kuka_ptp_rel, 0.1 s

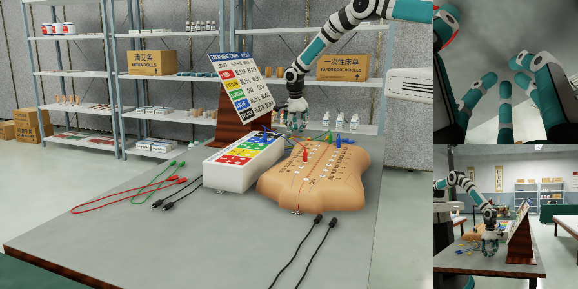R joints -15 69 64 -15 44 81, 732 139 30, 11 -16 -98, 57 -80 20, 70, tips 0 -87 144, 20 -7 146, 12 17 147, -12 17 147, -19 -6 147. Torso joints 767. Base. Camera -628 981 395, 91 -31 -27, -32 -95 -1

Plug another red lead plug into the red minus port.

PTP_REL {A1 -0.50, A2 -1.00, A3 1.87, A4 -0.30, A5 -0.74, A6 0.89}
GRIP(62.6)
